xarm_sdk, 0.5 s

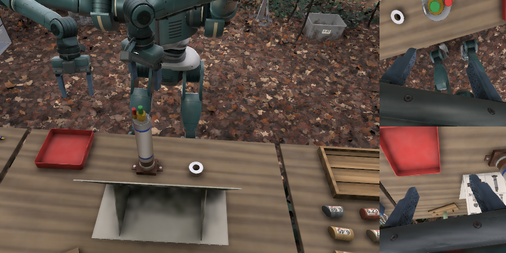R 403 -246 1004, 34 7 -94, -18 98 1, 78. L 458 2 1114, -1 1 -100, -50 -87 0, 78. Base. Camera 1125 142 1633, -69 0 -73, -4 100 4
right.set_servo_cartesian([403.4, -245.6, 1003.7, 179.7, 20.4, -169.5])
right.set_gripper_position(603)
left.set_servo_cartesian([457.9, 1.9, 1114.5, -180.0, 0.6, -30.1])
left.set_gripper_position(603)
base.move(0.0, 0.0, 0.0)

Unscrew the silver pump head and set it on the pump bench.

right.set_servo_cartesian([402.7, -245.7, 1004.1, 179.7, 20.5, -169.5])
left.set_servo_cartesian([456.7, 1.8, 1115.2, -179.9, 0.5, -30.1])
base.move(77.1, -13.1, 0.1)
